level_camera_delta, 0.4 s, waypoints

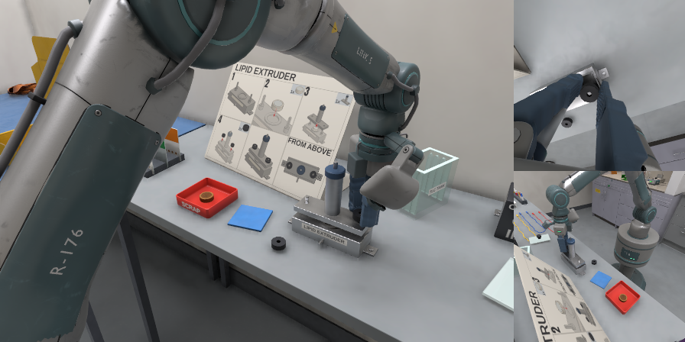R 191 396 535, 0 100 0, 21 0 -98, 28. Camera 473, -2 47 88, 100 4 0

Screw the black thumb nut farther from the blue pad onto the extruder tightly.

R486500497501605499490
